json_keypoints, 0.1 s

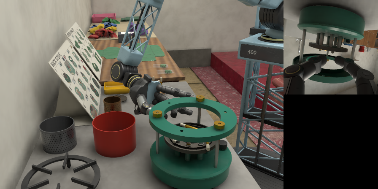R 665 -114 128, 22 94 -25, -97 20 -12, 17, tips 0 -21 175, 30 125 156, 0 19 178, -30 125 157. Base. Camera 1301 381 540, -66 -64 -39, -68 73 -3
{"arm": {"points": [639.1, -227.2, 158.7, 683.5, -117.8, 130.3, 647.4, -110.6, 126.0], "thumb": [0.0, -21.2, 175.4], "index": [30.3, 124.9, 156.5], "middle": [0.0, 19.1, 177.7], "ring": [-30.3, 124.8, 156.7]}, "base": [0.0, 0.0, 0.000]}

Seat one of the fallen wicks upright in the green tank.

{"arm": {"points": [639.6, -220.6, 155.5, 684.1, -110.7, 129.3, 648.2, -103.4, 125.0], "thumb": [0.0, -21.3, 175.3], "index": [30.3, 125.0, 157.1], "middle": [0.0, 19.2, 177.7], "ring": [-30.3, 125.7, 156.6]}}
